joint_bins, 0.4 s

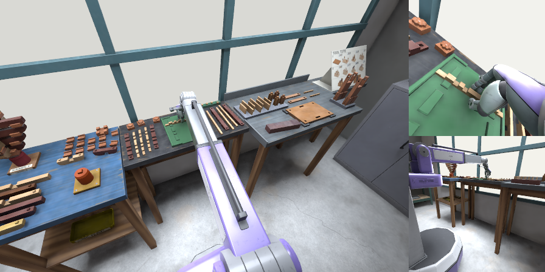R joints 7 94 219 6 -58 -8, 854 -70 849, 0 3 -100, 100 -1 0, 21, tips 15 30 122, 24 66 123, 6 65 123, -9 29 75, -18 31 67. Torso joints 502. Base. Camera 32 137 1487, 67 -30 -68, -41 -91 0

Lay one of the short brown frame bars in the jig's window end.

128 130 128 128 126 128 58 128 128 128 128 128 128 128 128 128 128 129 130 128 129 129 128 128 128 128
